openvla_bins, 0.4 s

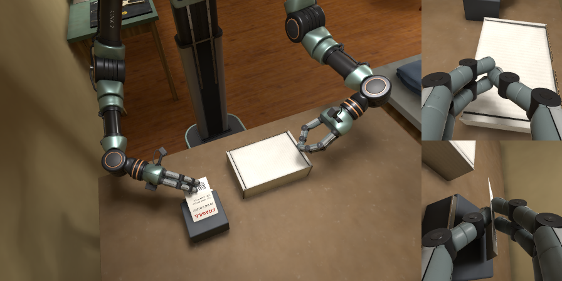R -51 132 684, 96 28 0, 5 -18 -98, 0, tips 0 -6 146, 12 7 146, -12 9 146. L 276 15 701, -72 62 30, -39 -73 56, 0, tips 0 4 145, 12 -5 146, -12 -5 146. Base. Camera 763, -10 -57 -81

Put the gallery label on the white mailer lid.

169 88 116 131 129 129 0 128 128 128 128 127 127 128 128 128 128 128 128 128 128 128 0 128 128 128 128 128 128 128 128 128 128 128 128
